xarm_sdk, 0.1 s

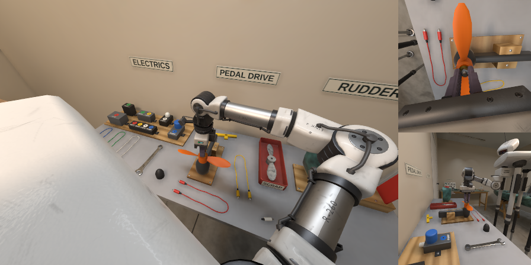R 547 320 152, 0 -1 -100, 85 53 0, 16. Base. Camera 233 57 601, 57 51 -64, 67 -74 0
arm.set_servo_cartesian([546.8, 319.6, 152.0, -179.8, 0.3, 121.8])
arm.set_gripper_position(122)
base.move(0.0, 0.0, 0.0)

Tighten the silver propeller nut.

arm.set_servo_cartesian([546.4, 317.9, 152.1, -180.0, 0.7, 94.3])
arm.set_gripper_position(1)
base.move(-0.1, -0.2, 0.0)
